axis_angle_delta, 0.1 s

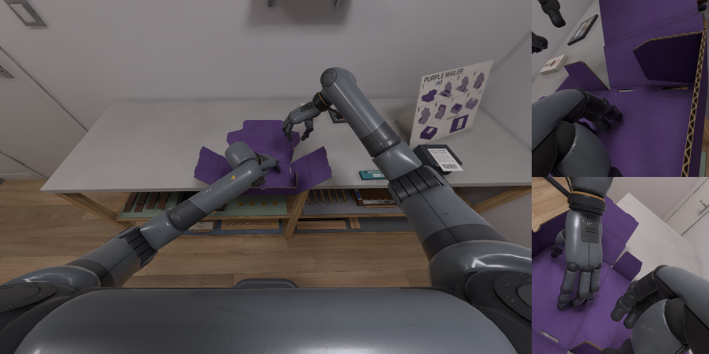R 635 -119 941, -1 0 -100, 6 100 0, 31, tips 17 23 123, 26 70 124, 6 73 124, -15 75 121. L 532 -5 820, -1 2 -100, -72 69 2, 96, tips 17 13 122, 29 -106 123, 6 -107 125, -18 -107 121. Base. Head 0 55. Camera 122 0 1406, 57 0 -82, 0 -100 0

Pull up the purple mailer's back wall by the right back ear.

right position: 3.0 0.9 -2.8; rotation: 0.00 -0.44 0.90 1.1; gripper: 3.8; thumb: 0.0 -0.4 0.0; index: 0.0 0.4 0.0; middle: 0.0 0.2 0.0; ring: 0.0 0.0 0.0
left position: -0.1 0.1 -0.5; rotation: 0.52 0.85 0.10 1.3; thumb: 0.0 0.0 0.0; index: 0.0 0.0 0.0; middle: 0.0 0.3 0.1; ring: 0.0 0.0 0.0
base: 0.0 0.0 0.0
